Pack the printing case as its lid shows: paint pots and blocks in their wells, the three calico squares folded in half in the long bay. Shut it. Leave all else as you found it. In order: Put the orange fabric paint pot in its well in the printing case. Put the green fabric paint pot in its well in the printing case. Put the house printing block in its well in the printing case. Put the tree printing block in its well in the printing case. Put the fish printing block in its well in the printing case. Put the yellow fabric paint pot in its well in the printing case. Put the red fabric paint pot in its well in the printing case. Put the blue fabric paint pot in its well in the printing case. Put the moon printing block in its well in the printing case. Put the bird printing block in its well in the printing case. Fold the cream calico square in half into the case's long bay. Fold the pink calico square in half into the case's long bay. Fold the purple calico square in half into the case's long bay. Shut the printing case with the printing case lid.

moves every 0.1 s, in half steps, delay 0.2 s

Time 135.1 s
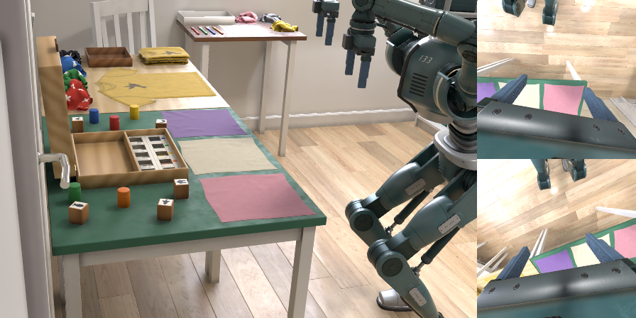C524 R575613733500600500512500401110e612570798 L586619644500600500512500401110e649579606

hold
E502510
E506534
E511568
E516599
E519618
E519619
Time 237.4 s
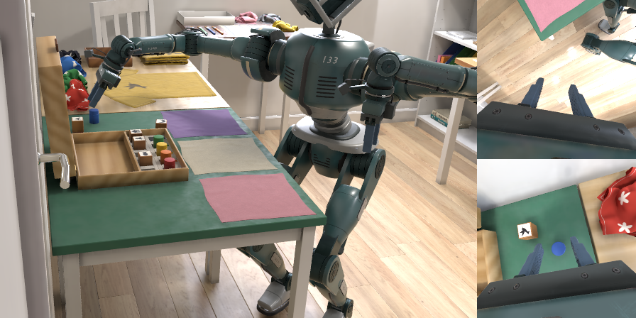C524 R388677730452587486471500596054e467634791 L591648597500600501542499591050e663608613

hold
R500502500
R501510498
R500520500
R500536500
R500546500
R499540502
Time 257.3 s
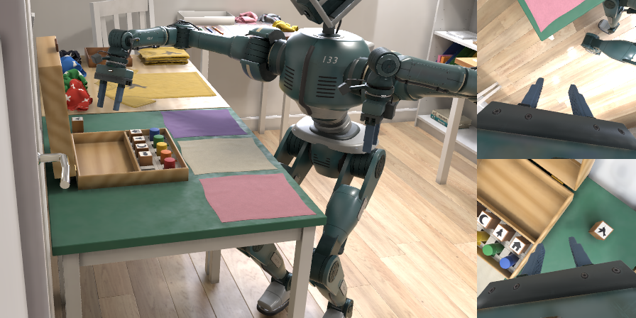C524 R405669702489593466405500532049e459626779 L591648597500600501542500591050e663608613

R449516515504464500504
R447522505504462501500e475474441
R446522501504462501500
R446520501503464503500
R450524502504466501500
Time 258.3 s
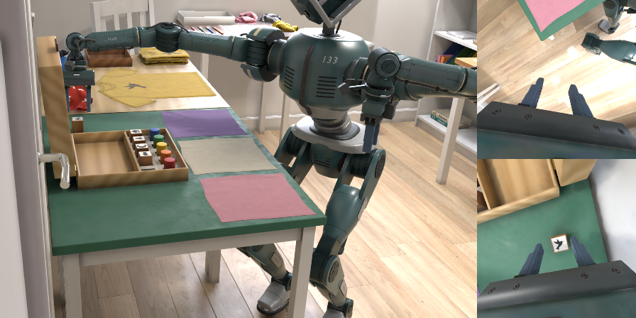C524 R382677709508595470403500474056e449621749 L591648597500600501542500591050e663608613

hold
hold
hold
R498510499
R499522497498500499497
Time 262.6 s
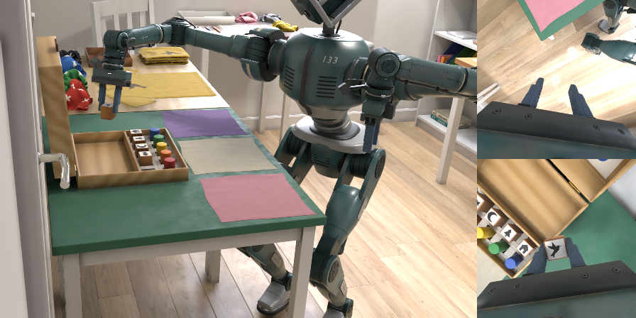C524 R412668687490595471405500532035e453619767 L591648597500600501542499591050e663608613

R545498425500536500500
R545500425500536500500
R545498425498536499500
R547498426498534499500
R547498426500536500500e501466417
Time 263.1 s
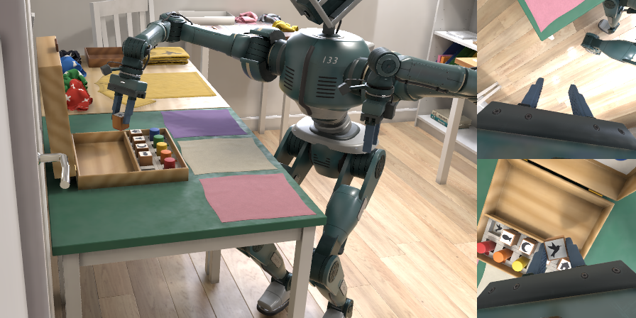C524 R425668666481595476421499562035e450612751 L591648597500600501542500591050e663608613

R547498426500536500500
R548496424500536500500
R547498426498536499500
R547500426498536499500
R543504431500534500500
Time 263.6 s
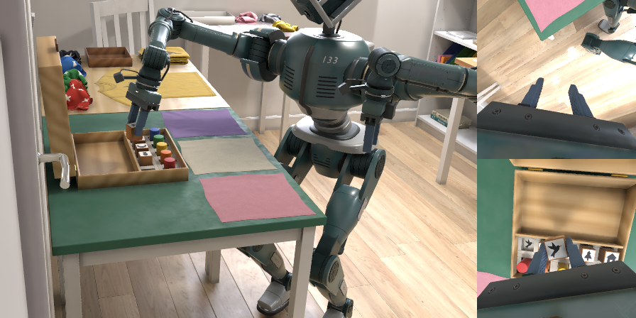C524 R438668646474595484446499584035e452605727 L591648597500600500542500591050e663608613

R540512438500530500500
R527538457500520500500
R512562481500510500500
R502560494
R501540498
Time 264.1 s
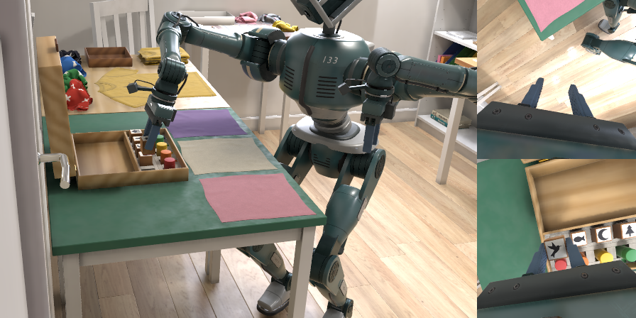C524 R448673630470595491469499595035e457607708 L591648597500600501542500591050e663608613

R500520500
hold
hold
hold
R502502501498500499500
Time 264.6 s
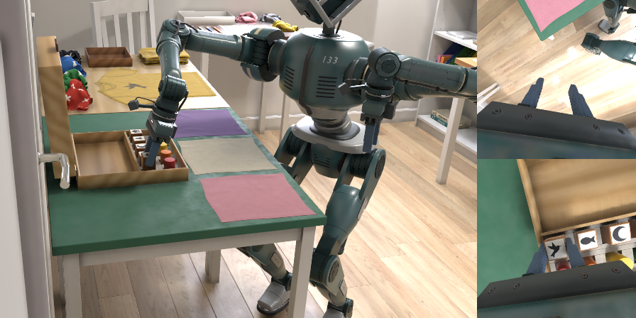C524 R448681630470595491470499595035e457610708 L591648597500600501542500591050e663608613

R502506501
R500510500
R500514500
R500516500e501500496
R500516500
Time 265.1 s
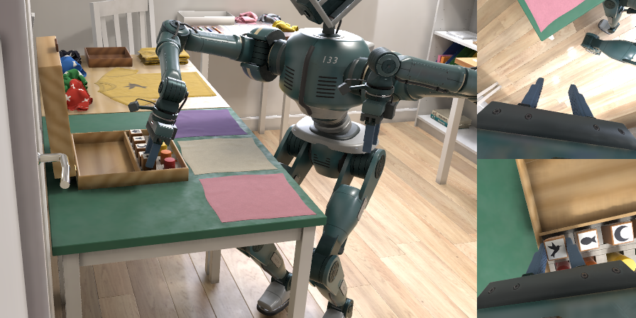C524 R448683630471595490470500595035e457611708 L591648597500600501542500591050e663608613

R500514500
R500512500
R500506500
R500502500500500500504
hold
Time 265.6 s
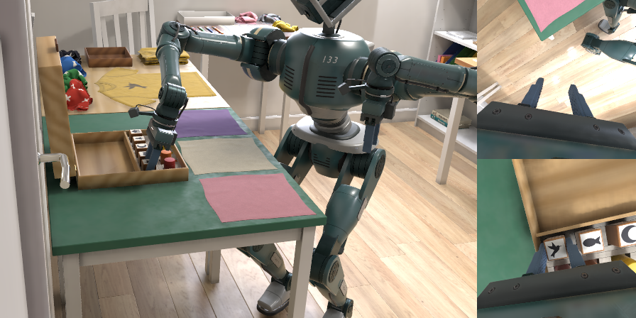C524 R448687630471595490470500595035e457611707 L591648597500600501542499591050e663608613

hold
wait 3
R500488500 L497502503
R499472502502500501500 L493504508
R500448500 L484508515499502502500
R500430500 L476512523501504503500
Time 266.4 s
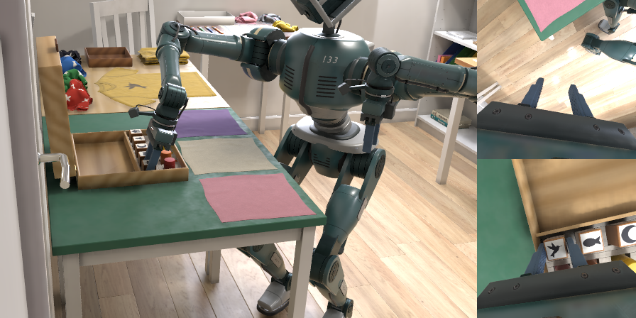C524 R448685630471595491470500595039e457610707 L590648597500600501542499591050e662608612

R505430504501494498500 L476514525501504503500
R512442507503488499500 L476516525501504503500
R522464510507480498500 L477514521503502503500
R529488515510470497503 L480512518503502503503
R532500518510466497500 L480510518501502503500
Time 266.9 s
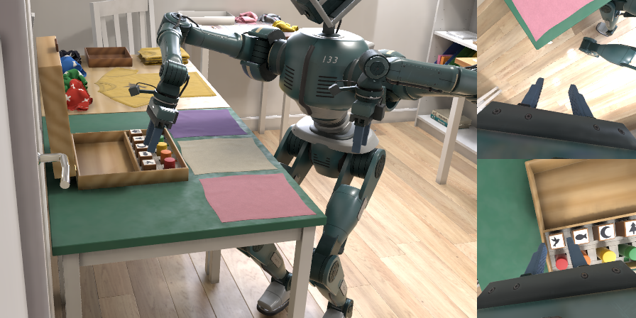C524 R450669631471595491464499593039e457604711 L584652603498600501545500589050e659607611

R533502519508466497500 L481510521501502503500
R535502520508466495500 L482510519501502503500
R535502520508466495500e497494514 L481510516501502503500
R533502519508464497500 L481510516501504503500
R533500519508464497503 L482510519
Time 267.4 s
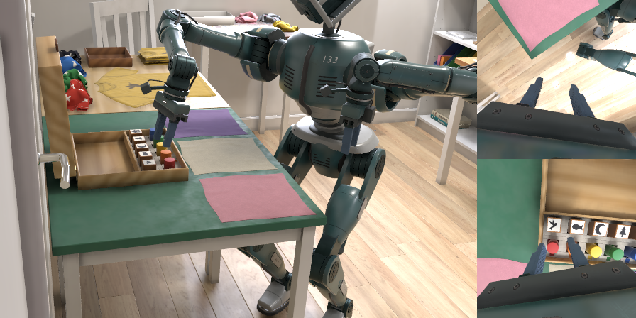C524 R459668636478597491436493577042e456603715 L579654608496600503546499589053e656606609

R533502519506466496500 L482510519501502503500
R535502520506466496500 L480510518501502503500
R536502518506464496500 L481510516501502503500e484490496
R533502519506464496500 L483512517502502501500
R532502518505466498500 L482510519501502503500
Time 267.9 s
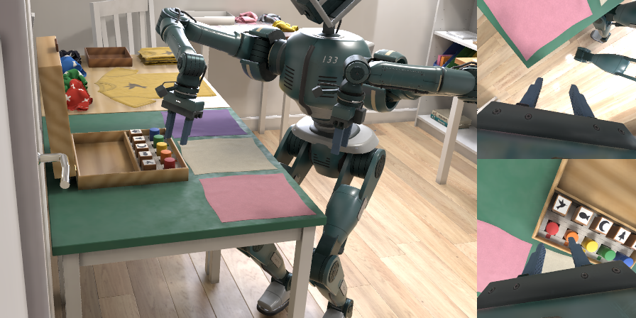C524 R468669642484598490414492551045e455603719 L574657613494600504549500587053e652605607

R533502519503466497503 L482510519501502503503
R535502520504466495500 L481510516501504503500
R535502520504464495504 L480512518
R533502519503464497500 L482512519501502503500
R533500519503464497500e499496508 L482510519501502503500
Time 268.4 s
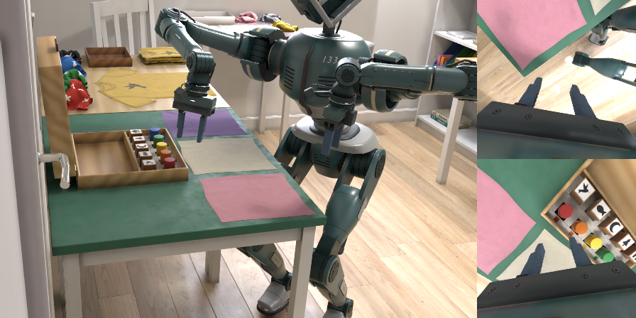C524 R477669647491599490402493520050e454604721 L569660618492600505551499586056e647604606

R535500520501466496500 L480510518501502503500
R535502520501466496500 L480510518501504503500
R533502519501464496500 L482510519
R534502517501464496503 L483510517501502503500
R533502519500466496500 L483510517503502503500
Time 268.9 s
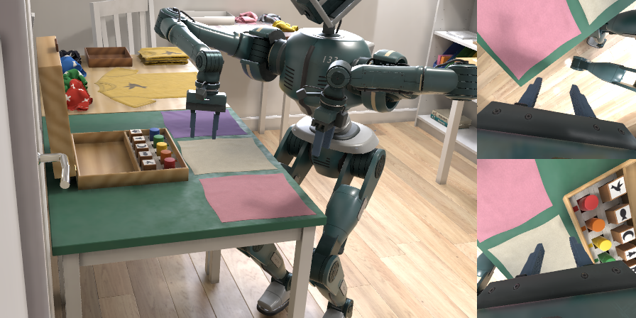C524 R487669652497599490401496486050e453604724 L564663623490599506553500585056e642603604

R535502520500466496504 L480510518
R533500519500464496500 L480510518501502503500e477490498
R533500519500464496500 L482510519501504503500
R533502519497466497500 L482510519
R533502519497466497500e498502506 L482512519501502503500
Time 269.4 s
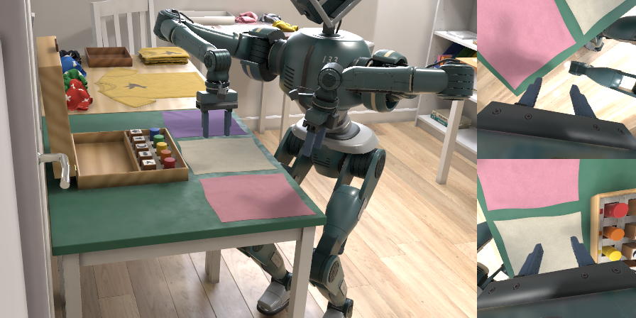C524 R496670658505599490411500454055e452606725 L559666628488599508555500584056e636602603

R533502519497466497500e501496503 L481510516501502503500
R533500519497466497503 L483510517501502503503
R533500519497466497500 L483510517501502503500
R530502516497468497500 L483510517
R523502513497478497500 L487506512501502503500
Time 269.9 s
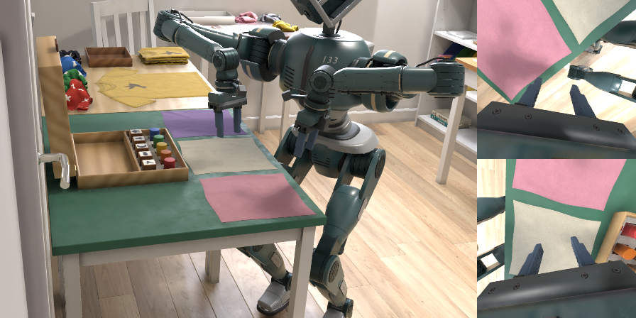C524 R505670663511599490431500428058e452607726 L554669633487599509556500583059e630602601

R514500508499486497500 L492504505
R506500502 L497502503
R502500501
hold
hold
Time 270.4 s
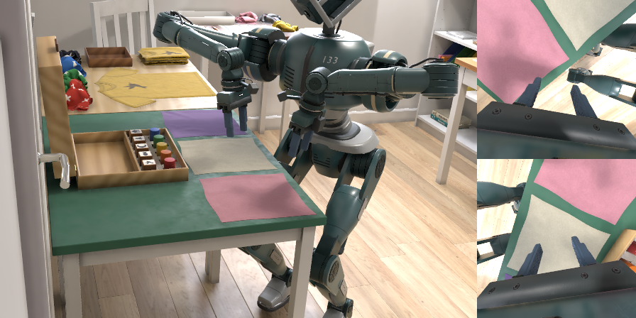C524 R510670665514598490443500418058e452608726 L552670636486598510557500582059e628602601

hold
B501501493
B502503482
B503505469
B504506457
B505507447
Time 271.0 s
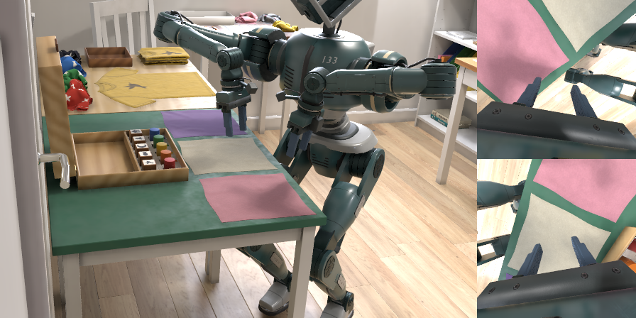C524 R508670667514598490439500420058e453607731 L549670636486598511560500580059e622602598

B506509438
B507510432
B508511426
B508511426
B508511424
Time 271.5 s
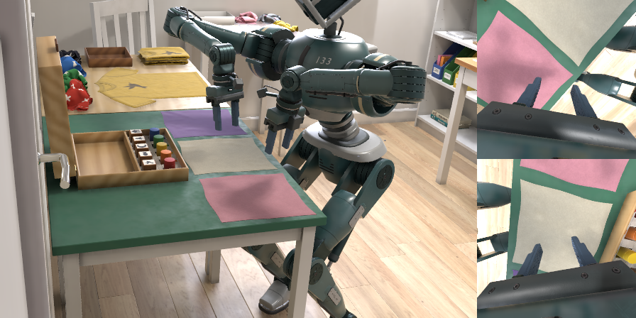C524 R500670679511598487423500436058e461607755 L533670639489598514577500564059e594602585

B507510428
B507509432
B506509438
B505508445
B504506456
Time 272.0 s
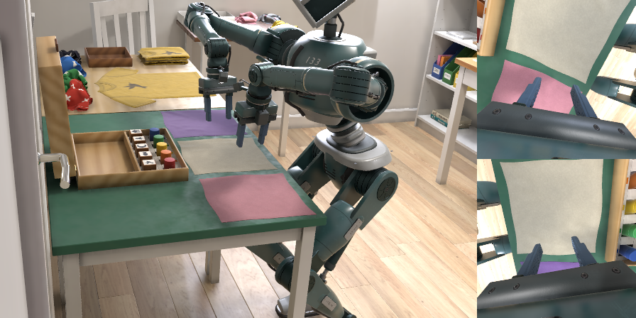C524 R495670695507598484409500459058e477608779 L516670648493598516591500541059e561602579

B503504469
B502503481
hold
hold
hold
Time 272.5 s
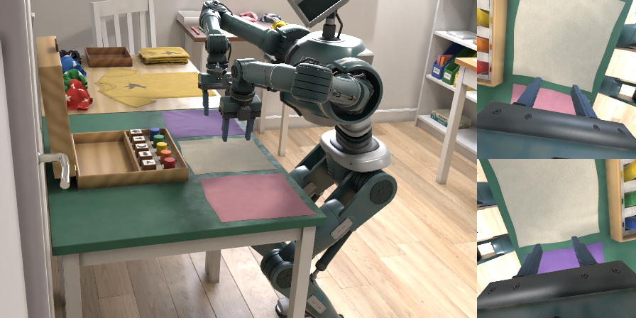C524 R494670703505598483404500471058e485608787 L508670654495598517596500529059e547602580

hold
hold
E511502
E535506
E568512
E595517
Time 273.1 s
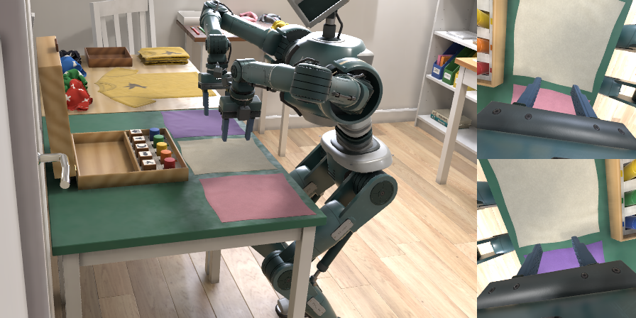C524 R494670703505598483404500471058e485607787 L509670654495598517596500529059e547602580

E606519
E597517
E569512
hold
hold
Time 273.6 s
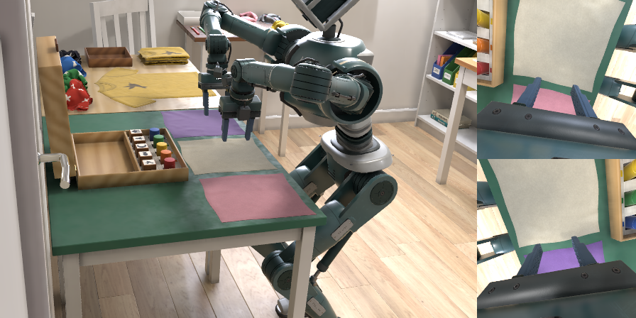C524 R494670703505598483404500471058e485607787 L508670654495598517596500529059e547602580

hold
hold
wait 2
R500502500 L500502500
R500516500 L500516500
R502534501 L500534500
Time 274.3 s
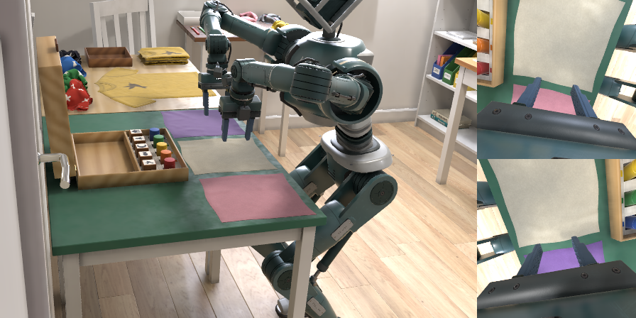C524 R494670703505598483404500471058e485608787 L508670654495598517596500529059e547602580

R502552501 L498552499
R502562501 L498562499
R500566500 L500566500
R500564500 L500564500
R500550500 L498550499e486518506
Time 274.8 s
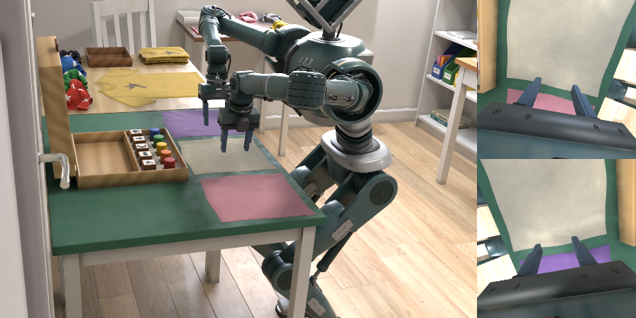C524 R494682703505598483404500471058e483614785 L508682654495598517596500529059e544609580

R502534501 L498534499
R501520502e499502498 L500520500
R500514500 L502514501
L500506500500500500497
L500506500500500500496
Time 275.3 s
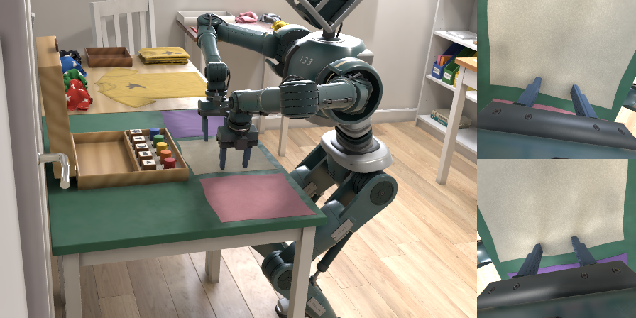C524 R494692703505598483404500471058e482618784 L508693654495598517596500529059e541612580

hold
hold
L498506499500500500503
hold
hold
hold
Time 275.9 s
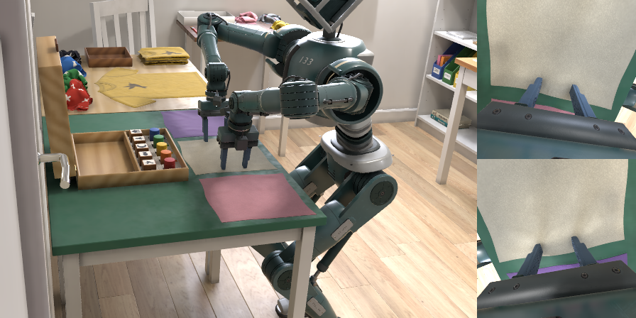C524 R494692703505598483404500471058e482618784 L508693654495598517596500529058e541613580

R500508500500500500493 L500506500500500500493
hold
R498508499500502500493 L500506500500500500493
hold
R498508501500500500493 L498506499500500500493
